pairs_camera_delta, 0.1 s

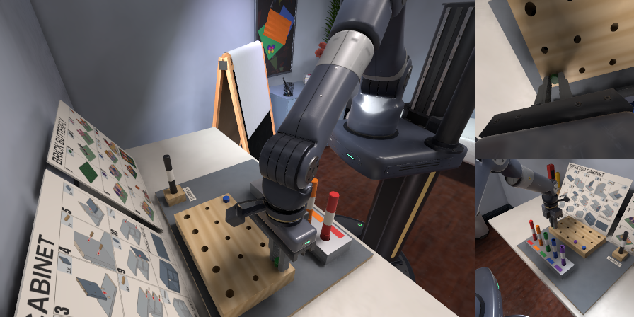R 80 195 462, 3 86 52, -50 -44 75, 17. Base. Camera 471, -3 -85 -52

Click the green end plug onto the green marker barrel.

position x=+0 y=-3 z=-2 grip=-17 | base forward=+0 left=+0 turn_left=+0.0
